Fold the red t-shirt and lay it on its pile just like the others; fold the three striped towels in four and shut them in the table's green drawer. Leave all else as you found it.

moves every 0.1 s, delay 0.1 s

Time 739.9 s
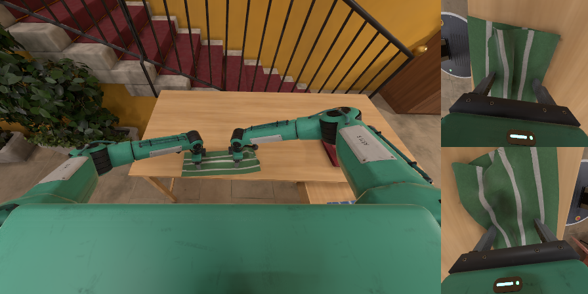C558 R520694352500600500505500400085e592587324 L468696350500600500500500600084e391609306 E500557

R501502498499500500500 L499503497499500501500
R500502498499500500503 L500503497499500501506
R500502497 L500503497499500500500
hold
L499503498
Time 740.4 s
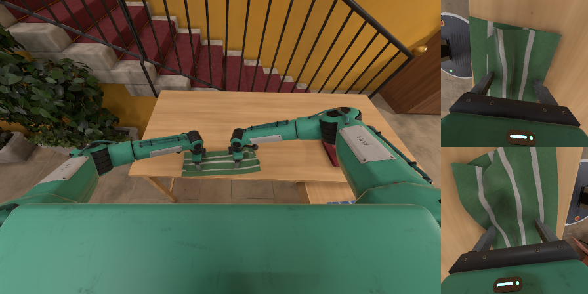C558 R520694352500600500505500400088e592588324 L468696350500600500500500600090e392609307 E500557

R501502498
hold
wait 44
R501502498499500500504 L499503498499500500505
L499503497
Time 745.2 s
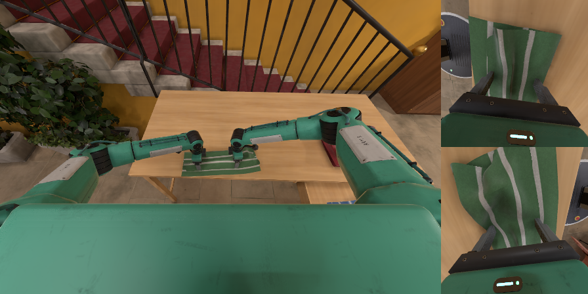C558 R520694352499600500505500400088e593588324 L468696350500600500500500600091e391609306 E500557

R501502498499500499504 L499503497499500500506
hold
R500502498500501500504 L499503498499500501505
L499503497
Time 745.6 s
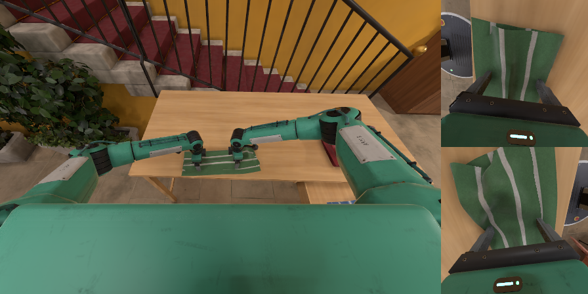C558 R520694351500600500505500400099e592588325 L468696349500600500500500600105e391609306 E500557

R501502498499500500504 L499503497499500500506
L499503496
R500502498
hold
hold
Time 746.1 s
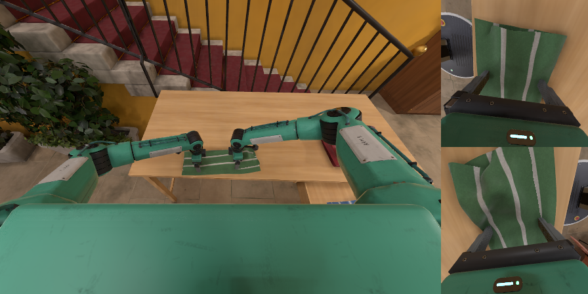C558 R520694351500600500505500400103e593588324 L468696349500600500500500600110e391610306 E500557

R501496498 L499497497
R501489498499500500493e501492503 L500490497499500500490
R500475501e504482505 L502475497
R499462504500500500493 L504462496500500500481
R499457504 L505457496
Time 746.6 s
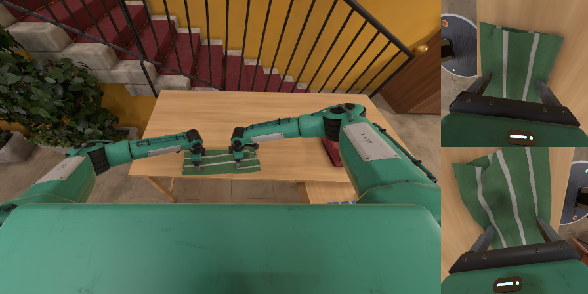C558 R520689351500600499505499400096e594583325 L468690347500600499500501600100e389607306 E500557

R500460504 L505461495
R500476502 L504476497
hold
R500500499
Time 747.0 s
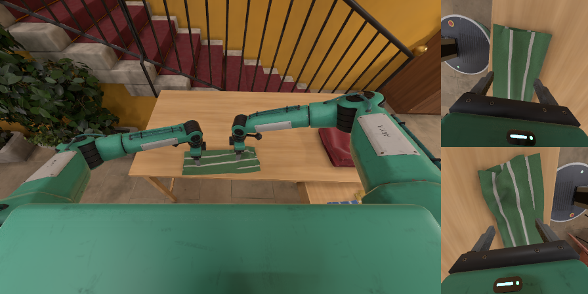C558 R520673353500600499505499400090e598575326 L470675347500600499500501600090e387602308 E500557

hold
R500499500500499500497 L501499499500499500497
R499500501500496501500 L504499497501495499500
R497501504500492502496 L507500495501490498500
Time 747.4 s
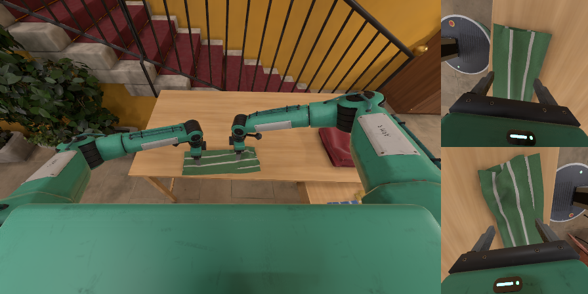C558 R520673353500600499507499400087e598575326 L470675347500600499499501600087e387603308 E500557

R496501504500489502500 L508500494501487498500
R495500504500489501500 L509500494501487497496e502504498
R495500505500489502500 L509500494501488497500
R495501505501489502495 L508500495501488497497
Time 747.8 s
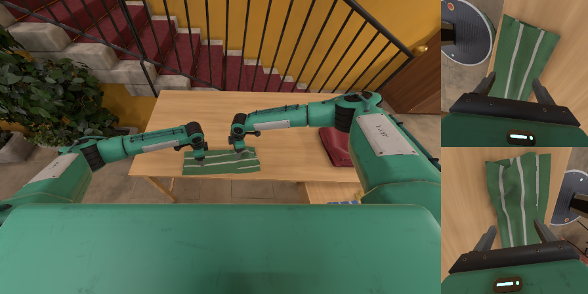C558 R518674355498600498520499402085e596575326 L473676345504600501482500598083e387605307 E500557

R496501505501489502500 L509500494501487497500
R496500504500489502500e493499503 L509500494501487497500
R495500504499489502500 L510500495501488498500
R493501504500488501495 L510501496501487498495
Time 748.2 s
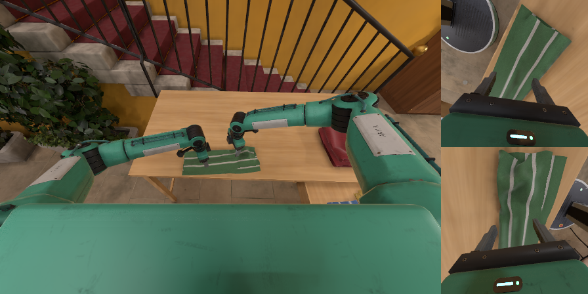C558 R516675357495600498536500407080e595575327 L477676343508600503464500593080e388608305 E500557

R493503503499487501500 L511502495501487497500
R493502503499487502500 L511502495502487497500
R493502503499487502500 L511502495502487498500
R493502503500487501495 L511502496502487498495
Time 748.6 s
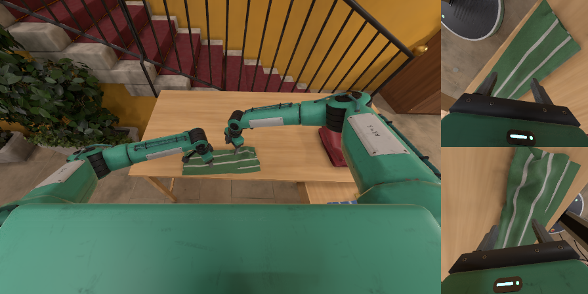C558 R513676360493600495556500417075e591577328 L483677341511599508444500583075e391613302 E500557

R492502503500487501500 L511503496502487498500
R492502503499487502500 L511503496502487498500
R493502502499487502500 L510502496502487498500
R495503501499486501497 L509503497501487498497
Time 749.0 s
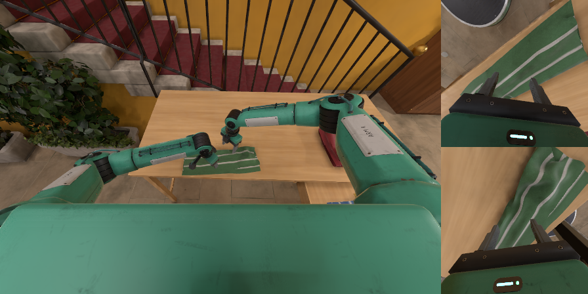C558 R509677362492599492571500430070e587579328 L487678339512598513428500570070e394618300 E500557

R495503501499486500500e486503503 L509503498501486499500
R494503502500486500500e486502503 L509504497502486499500
R493503502500486501500e487504502 L508504497502486499500
R494504501499486501497 L508504497502486499497
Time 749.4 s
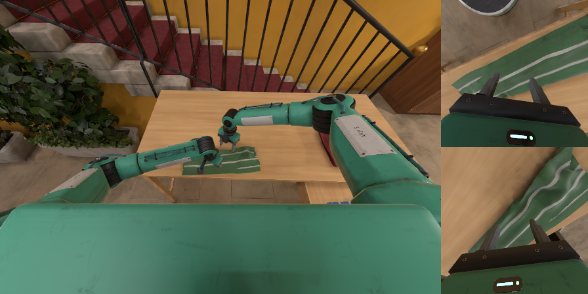C558 R506679363494599490585500447067e582580329 L491680338511598517415500553067e398622298 E500557

R495503501499486501500 L509503498502486499500
R495503501499486501500 L508503497501485500500
R494505500500485500500 L508505498501485500500e514508498
R493506499500484500500 L509506499501484500500
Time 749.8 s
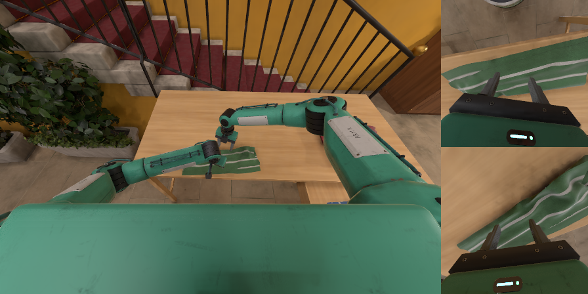C558 R504681364495599487594500467064e577583330 L495682338507597521406500533064e404627296 E500557

R493506499499483500500 L509507499501483500500
R493506499499483500497 L509507499501483500500
R493507499500484500500 L509506499501484500500
R494506499500485500500 L508506499501485500500
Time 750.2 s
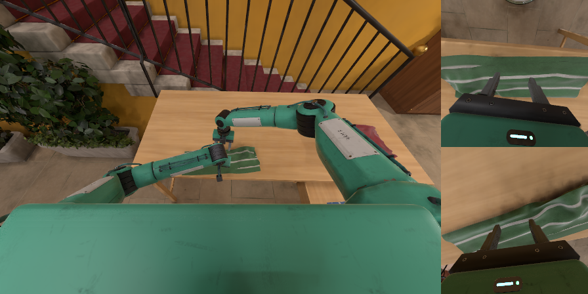C558 R501684364498599485599500489061e573585329 L498685338502597523401500511064e409631294 E500557

R496503499500491500500e489502500 L505503499501491500500
R499500499500497500500
hold
L500499499500500500500
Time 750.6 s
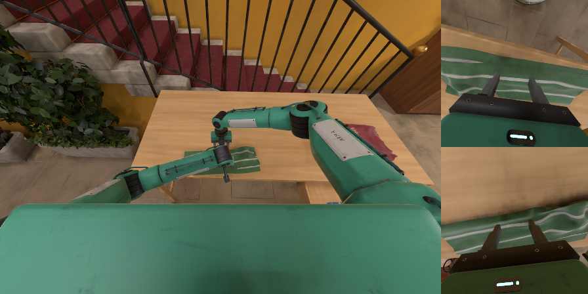C558 R499686364501599484600500503061e569586330 L500687338499597524400500497064e414633292 E500557

R500500499 L500500499
R500505498 L501506495
R500510497501499500500 L501511492499500500500
R500512497502499500500 L501513490499499500500
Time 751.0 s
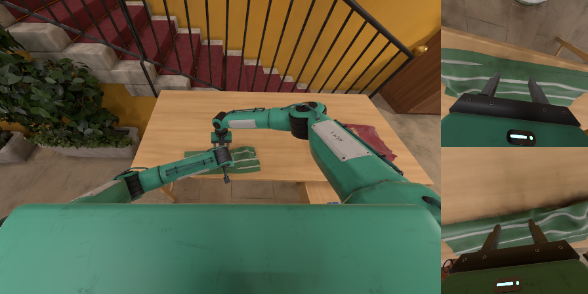C558 R499688363501599484600500503061e568587329 L500689336499597524400500497064e414634291 E500557

R501511498 L501513491499499500500
R501509498 L500511494
R500507499 L500508498e500500501
R500506499 L500506499
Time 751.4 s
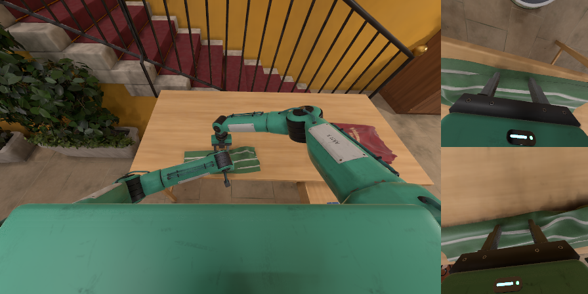C558 R499693363501599486600500504061e567590328 L500694334499597523400500496064e414636289 E500557

R500505499 L500505499
R500502499 L500503499500500500497
hold
hold
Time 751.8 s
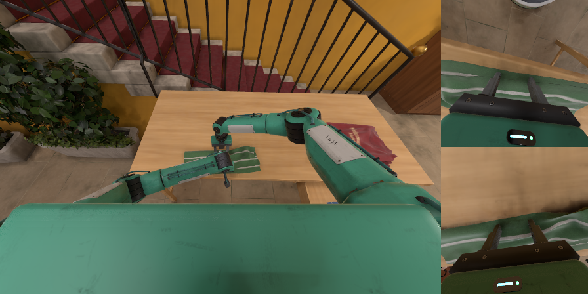C558 R499694363501599486600500504061e567591328 L501696334499597523400500496061e415635290 E500557

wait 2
R500502499500500500493 L500503499500500499493
R500502499500500500490 L500504499500500499490
R501502498500500500492 L499504499500500500492
hold
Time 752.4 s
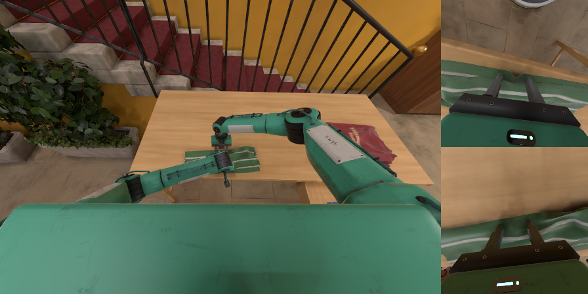C558 R499694364500599486600500504046e567592328 L501695334499597523400500496047e415636290 E500557

R501502499
R501502499500500500492 L500504499500500500492
hold
hold
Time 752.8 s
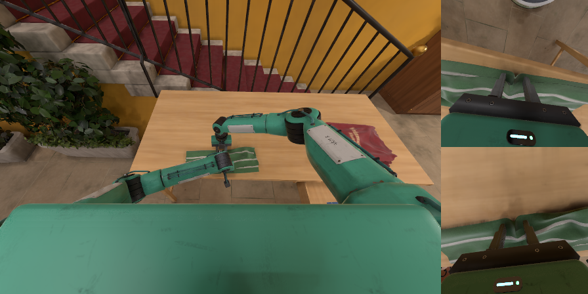C558 R499694364500599486600500504038e567592328 L501695334499597523400500496039e415635290 E500557

R501502498500500500492 L500504499499500499492
hold
L499504499500500500500
R500502499500500500492 L500504499500500500492
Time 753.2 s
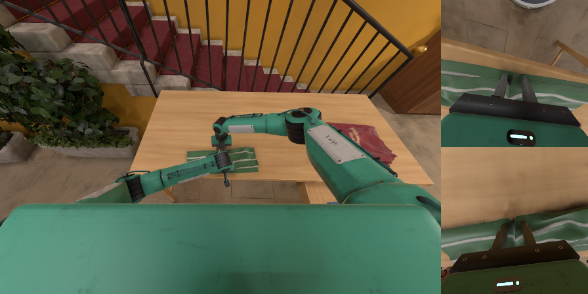C558 R499694364500599487600500504031e567591328 L501695334499597522400500496031e414635290 E500557

hold
R501502499499500500492 L500504499500500500492
hold
R501502498500500500500
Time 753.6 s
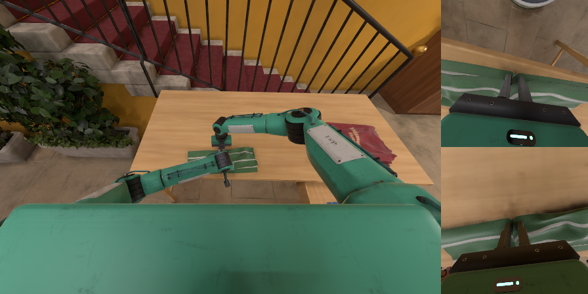C558 R499694364500599486600500504015e567592328 L501695335499597523400500496016e415635290 E500557

hold
R501502499500500500493 L500504499500500500492
hold
hold
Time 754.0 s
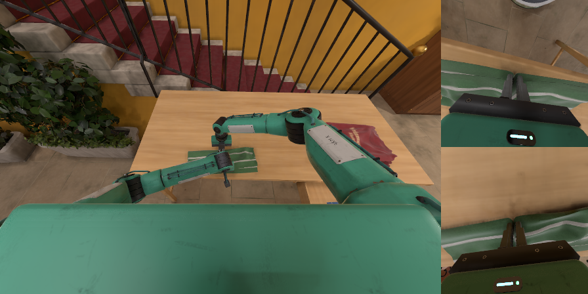C558 R499694364500599486600500504007e567592328 L501695335499597523400500496010e415635290 E500557

hold
R501502499500500500495 L500504498499500500495
L500504498499500500495
hold
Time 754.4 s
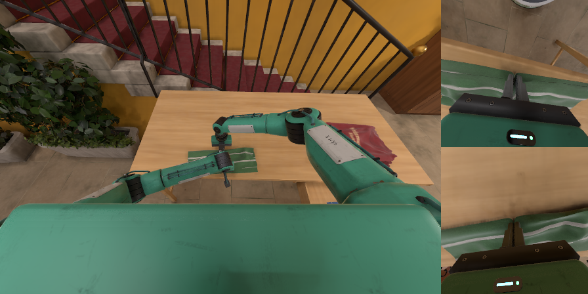C558 R499694364500599486600501504002e567592328 L501695335499597523400499496007e415635290 E500557

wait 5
L500504499
R501501498 L500503499
R501500498 L500502498
R501499499 L500502498
R501495499 L499498498
